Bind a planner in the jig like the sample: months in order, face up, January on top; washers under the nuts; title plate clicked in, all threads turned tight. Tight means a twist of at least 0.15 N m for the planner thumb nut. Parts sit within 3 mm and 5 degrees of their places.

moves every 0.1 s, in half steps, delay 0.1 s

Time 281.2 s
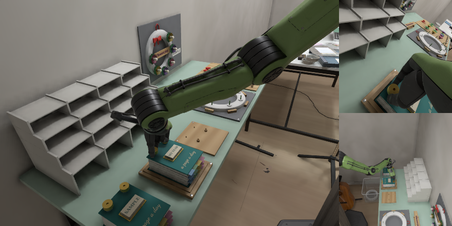C532 R483608373488599495528508596010t515529624i516564625m507544563r490543555e551542373

hold
hold
R500498500500492500500t501507498i500494498
R500498500500480500500t500501500i500501500
R501498502501446502500t500499500i500502500
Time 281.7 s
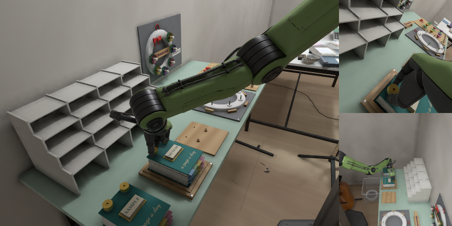C532 R483608373489599494521508597011t516528625i515564625m507544563r490543555e552543374

R501498502503410501500t499498500i500503500
R498500501507396503500t499497500i500503500
R497500499512394504500i500502500
R498500497519396499500
R496502493526398495500
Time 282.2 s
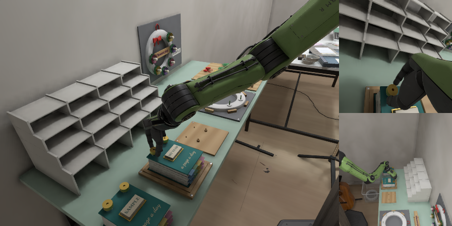C532 R483608373495600498428498569016t515525625i515568625m507544563r490543555e566549396

R496502491535402488500m500499505r500498504
R498502489544408483500i500501500m500500506r500499505
R498502489541424482500m500501507r500499505
R500504493533444488500m500500503r500499506
R501502494517468493500m500500502r500499505
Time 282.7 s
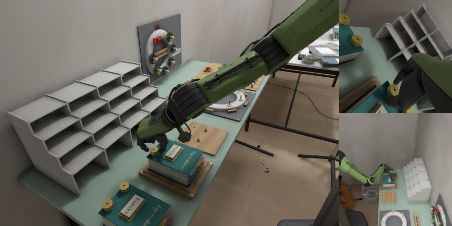C532 R483608372499596528400497507017t515525625i515569625m507544570r490541561e568549399

Rm499500502r500499505
hold
R500500500500500500500m500500502
Rm500500502
Rt500506499i500497500m500499503
Ri500496500
hold
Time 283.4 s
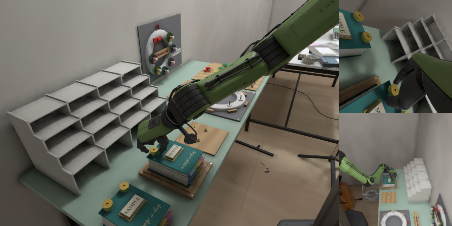C532 R483608372499595531400498501014t515527624i515568625m506543574r490540566e568549399

R500500500t500499500i500496500
Rt500499500i500496500
Ri499500500
Rt500506499i500496499m500500499r500500499
Rt501511497i501492497m500500497r500500497
R500500500498504501500t501514496i502488496
R499498503488520503500m500500497r500500497
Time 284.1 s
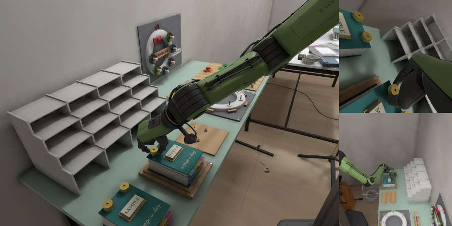C532 R483608372499595530400498503009t515529624i515564625m506543572r490540564e568549399

R501496504477540508500m500500497r500500497
R502496506466562513500t501512497m500500497
R503496508459578518500t502512497m500500497r500500497
R503498508461586517500m500500497r500500497
R503498505469590511500
